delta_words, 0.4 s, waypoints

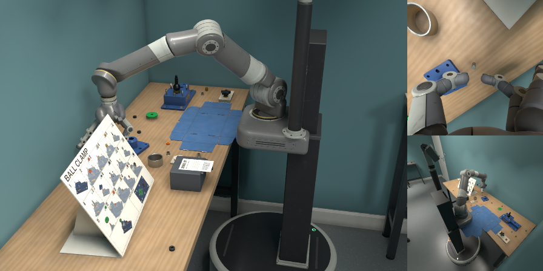R -357 876 1650, 0 100 0, -87 0 -49, 23, tips 0 -24 158, 30 125 157, 0 22 161, -30 125 157. Base. Camera 953, 0 45 89, 100 1 0

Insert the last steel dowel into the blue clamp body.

R down 50 away 2 tipaway 0 open 1t500500500i500500500m500500500r500500500 B500500500
